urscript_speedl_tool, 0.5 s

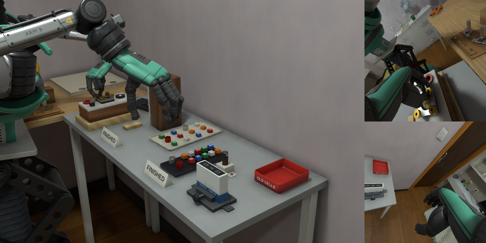R -67 302 766, 1 100 -1, 98 -1 -19, 60, tips 15 9 124, 21 84 125, 4 84 125, -12 85 122, -27 87 109. L -360 530 1585, -1 100 -1, 71 1 71, 0, tips 6 -41 121, 23 -58 125, 6 -52 124, -10 -43 56, -22 -42 51. Base. Camera 645, -1 39 92, 100 3 0

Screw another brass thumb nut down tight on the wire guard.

speedl(in_tool([0.000, 0.000, 0.000, 0.00, 0.00, 0.00]), a=5) # right
rq_move(94) # right
set_thumb([0.000, 0.000, 0.000]) # right
set_index([0.000, 0.000, 0.000]) # right
set_middle([0.000, 0.000, 0.000]) # right
set_ring([0.000, 0.000, 0.000]) # right
set_little([0.000, 0.000, 0.000]) # right
speedl(in_tool([0.000, -0.001, -0.022, 0.00, 0.00, 0.00]), a=5) # left
rq_move(237) # left
set_thumb([0.009, 0.041, 0.016]) # left
set_index([0.005, -0.029, 0.012]) # left
set_middle([0.001, -0.021, 0.007]) # left
set_ring([0.000, 0.005, 0.017]) # left
set_little([0.001, 0.005, 0.011]) # left
set_base([0.000, 0.000, 0.000])
